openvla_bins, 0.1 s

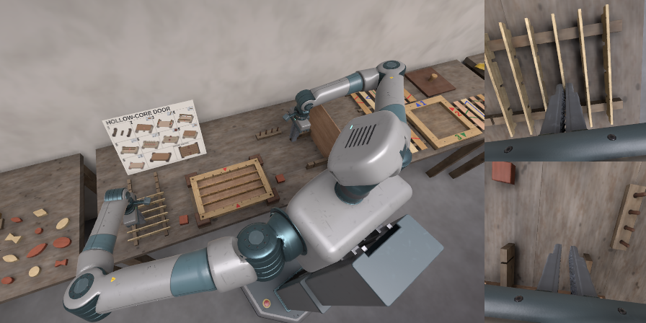R 262 -124 1208, -2 52 85, -33 -81 49, 14. L -456 268 1066, -2 52 85, 33 81 -49, 3. Base. Camera 1904, 2 -52 -85

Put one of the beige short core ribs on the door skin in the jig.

128 128 128 128 128 128 28 128 124 122 128 128 128 0 128 128 128
